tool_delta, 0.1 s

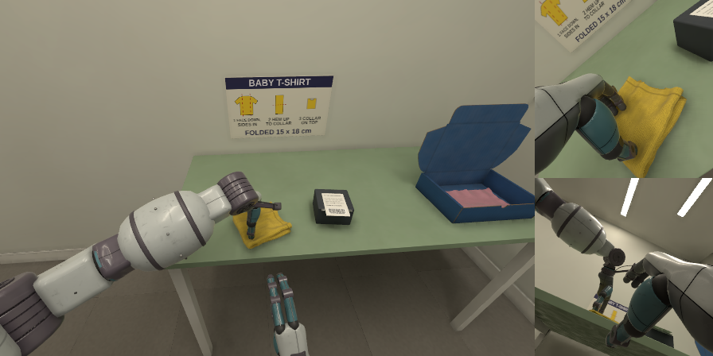R 19 597 318, -26 4 96, 0 -100 4, 105, tips 21 -5 153, 30 121 155, 5 120 154. L -49 574 552, -1 100 0, -5 0 -100, 70, tips 21 -13 153, 30 -103 154, 6 -103 154. Base. Head -5 35. Camera 1382, 0 57 82, 100 0 0

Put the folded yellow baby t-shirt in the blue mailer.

R500500500t501500500i500500500m500500500 L501506501500501518501t499501500i500500500m500500500 B500500500
